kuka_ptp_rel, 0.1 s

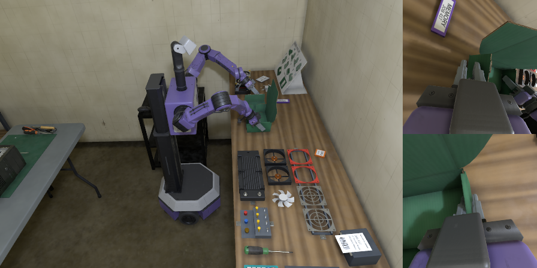R joints 131 18 42 114 -96 -54 117, 553 -82 832, 62 0 -78, 0 -100 0, 13. L joints 140 62 40 123 -92 -42 87, 555 202 912, 65 -31 -70, 1 -91 42, 18. Torso joints 612. Base. Camera 300 -1548 1964, -8 78 -62, 100 4 -8

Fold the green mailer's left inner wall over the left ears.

R: GRIP(9.5)
L: PTP_REL {A1 -0.86, A2 -1.85, A3 0.41, A4 -0.10, A5 -1.79, A6 0.50, A7 2.77}
L: GRIP(28.2)
